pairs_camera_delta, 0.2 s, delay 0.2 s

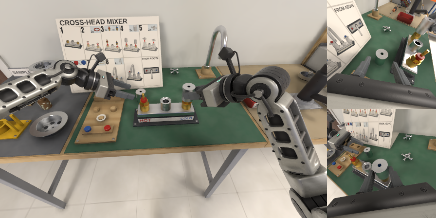R 93 -53 456, -55 -2 83, 75 -46 48, 39. L -135 -69 553, 77 19 60, 36 65 -67, 60. Base. Head -1 44. Camera 398, 0 -72 -69

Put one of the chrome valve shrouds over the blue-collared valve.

R: position x=+0 y=+14 z=+14 grip=-10 | L: position x=+0 y=+0 z=+0
